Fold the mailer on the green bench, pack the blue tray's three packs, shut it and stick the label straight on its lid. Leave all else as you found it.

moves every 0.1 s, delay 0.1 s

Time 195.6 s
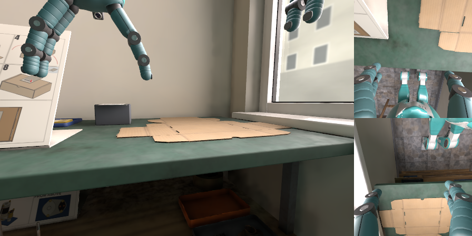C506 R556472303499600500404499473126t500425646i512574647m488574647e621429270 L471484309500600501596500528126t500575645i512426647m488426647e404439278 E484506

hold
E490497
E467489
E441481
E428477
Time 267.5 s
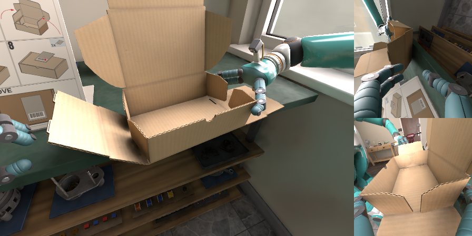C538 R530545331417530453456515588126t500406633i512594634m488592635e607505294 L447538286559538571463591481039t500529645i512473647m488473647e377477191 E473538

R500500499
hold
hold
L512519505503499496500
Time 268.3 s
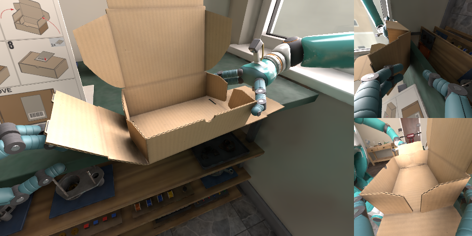C538 R529544331417530453456515588126t500406633i512594634m488592635e607505294 L455544290560537571465592482040t500529645i512472647m488472647e381491192 E473538

L519475515491506511500e504502524
Ri500499500 L520480514491506510500e504497533
L522484513491506509500e506493539
L524488513492505509500e509493540
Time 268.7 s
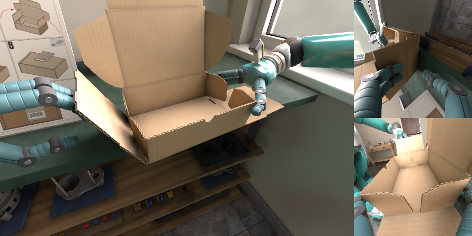C538 R529544331417530453456515588126t500406633i512594634m488592635e607505294 L464534296559554559449582475040t500529645i512472647m488472647e383493200 E473538

Ri500498501m500498501 L525491514493504508500i500499500
R500502500501500501500t500508505i500494504m500493504 L526496514494502507500
R500503499502500501500t500516508i500487507m500487506 L527501514496500506500
R500503499503500501500t500522510i500482509m500483508 L527507514499500501500
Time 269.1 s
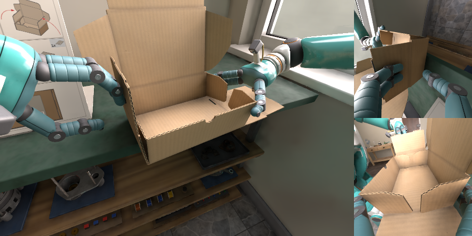C538 R529545331416530454456514589126t500408634i512592635m488589636e607505294 L475532301555566551439574469040t500529645i512472647m488472647e388491217 E473538

R500504499504500502500t500517508 L525512513501500498500t500497500i500502500m500503500
R499504499504499502500m500485507 L518513509500500500500t500495499i500502500m500505499
R499504498503499501500t500508504m500486507e501499500 L510511505499500503500t500487497i500507499m500511497
Rt500506503i500494503m500488506 L503507502499500504500t500479493i500515497m500517495
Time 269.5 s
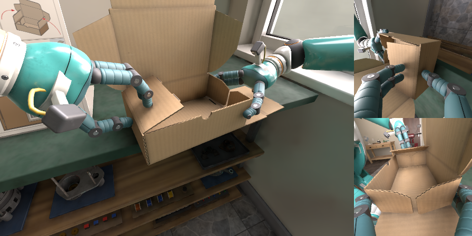C538 R530546331416530455456508589126t500419640i512582640m488583639e607506293 L483535306555567550439573469033t500526645i512476645m488475646e395496226 E473538

Rt500504502i500496502m500490505 Lt500489497i500511498m500509498
Rt500501501i500498502m500493504 L502502501500500500500t500497500i500506499m500500501
Rt500499500i500499501m500495503 Lt500502501i500499500m500494502
Rt500499500i500500501m500496502
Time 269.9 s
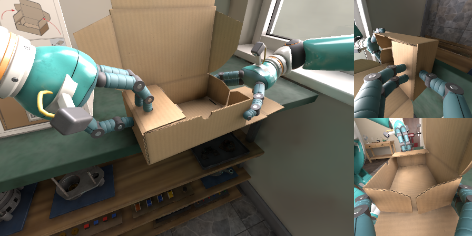C538 R530546331416531456456507589126t500417639i512583640m488584640e608505293 L483536306552569550437571468023t500521644i512478645m488483644e396496227 E473538

Rt500501500i500499500m500498500 Lt500503501i500498501m500495501
Rt500501500i500500499m500500499 L502502501t500503501m500496501
Rt500501500 Lt500503501i500498501
Lt500503501
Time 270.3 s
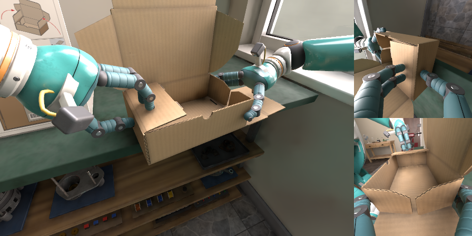C538 R530546331416530456456507589126t500416639i512584639m488585639e608505293 L484536306553569550437571468030t500524644i512476646m488477646e396496228 E473538

Lm500498500
Ri500499501m500499501 Lt500499500i500501500m500500499
Lt500497500i500502500m500501500
Lt500496499i500503499m500502499
Ri500498501 Lt500497499m500502500
Rm500498501
Rt500499499i500499500m500499500 Lt500496499i500505500m500502500
Rt500498499
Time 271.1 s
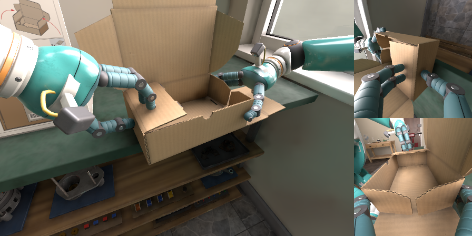C538 R530546331416530455455507589126t500417639i512585638m488585638e608505293 L484536306553569550437571468032t500525645i512475646m488478646e396496228 E473538

Rt500498499m500501500
Ri500501500
Lt500498500i500504499m500499500
Lt500499500i500503499
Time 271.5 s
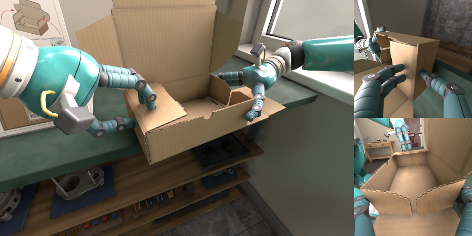C538 R530546331416530455455507589126t500415638i512585638m488586638e608505293 L484536306553569550437571469030t500524645i512475647m488479646e396496228 E473538

Rt500501500i500498501m500499500 Lt500501500m500498500
Li500502500m500498501
hold
Ri500498501 Lt500499500i500503500m500500501
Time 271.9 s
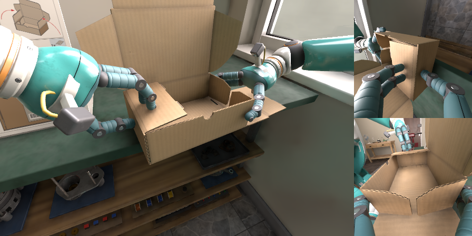C538 R530546331416530455455507589126t500415637i512586637m488586638e608505293 L484536306553568550437571469032t500525645i512474647m488476646e396496228 E473538

R500500499i500498501 Lt500498500m500501500
hold
R501500499i500497501 Lt500499500
hold
R500500499 Lt500501500i500502500m500499500
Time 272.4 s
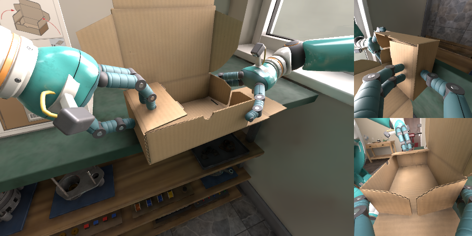C538 R530546331416530455455507589126t500415637i512586637m488586638e608505293 L484536306553568550437571469031t500524645i512474647m488477646e396496228 E473538

hold
Rt500499500
Li500501500
Ri500498502 Li500502500
R500502500502500501500t500501500
R500503499504500502500 Lt500499500
R500504499504500502500
R500504499504499502500
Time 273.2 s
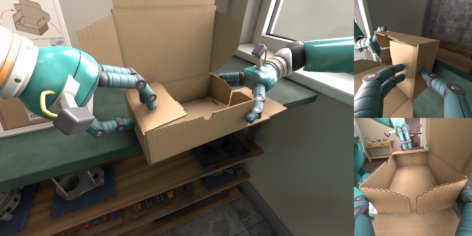C538 R530547330415530456456504589126t500415637i512586638m488586638e608506292 L484536306553568550437571469033t500525645i512475647m488476646e396496228 E473538

hold
Ri500496502
Lt500501500
Li500501500
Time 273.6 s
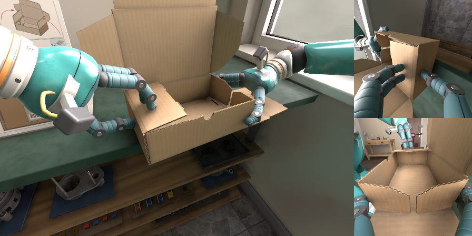C538 R530548330415530457455500589126t500415637i512586637m488586638e608506291 L484536306553568550437571469032t500525645i512474647m488476646e396496228 E473538

Ri500496502
Li500502500
R500502500502500501500 Lt500498500m500501500
R501503500503500501500 Li500503500
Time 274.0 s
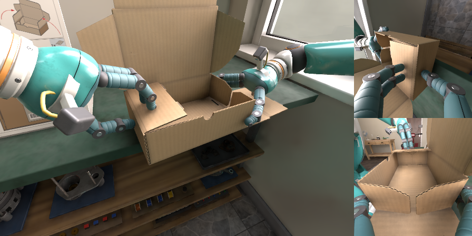C538 R530548330415530457455500589126t500415637i512585638m488586638e608506291 L484536306553568550437571469033t500526645i512474647m488476646e396496228 E473538

R501503500503500501500
hold
Li500502499
Lt500501500m500499500
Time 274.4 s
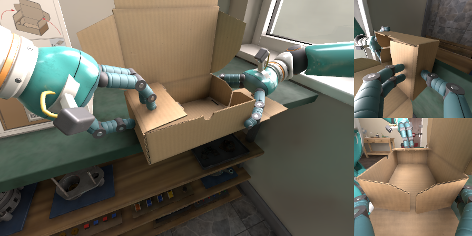C538 R530549330414530459455496589126t500415637i512585638m488586638e609507291 L484537306553568550437571469032t500525645i512475647m488477646e396496228 E473538

hold
R501500501t500500501 Li500502500
R502500501
Lt500499500i500503500m500501500
